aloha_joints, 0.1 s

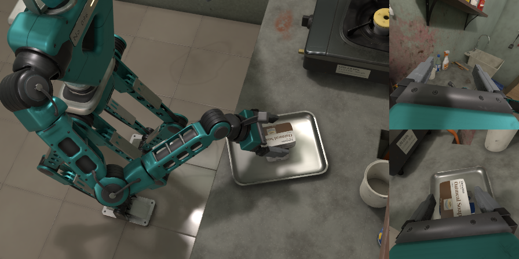R joints 35 20 -47 92 -158 55 23, 582 -42 67, 68 35 -64, 46 -89 0, 94. L joints 56 30 -17 135 -124 73 25, 434 72 486, 69 -72 -7, -72 -69 1, 94. Torso joints 135. Camera 663 -645 1271, -22 42 -88, 95 29 -10
[0.974, 0.520, -0.290, 2.348, -2.162, 1.273, 0.428, 1.00, 0.616, 0.348, -0.824, 1.606, -2.765, 0.963, 0.395, 1.00, 0.135]

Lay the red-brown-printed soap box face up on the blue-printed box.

[0.974, 0.520, -0.290, 2.348, -2.162, 1.274, 0.428, 1.00, 0.606, 0.385, -0.809, 1.704, -2.754, 1.027, 0.413, 1.00, 0.135]
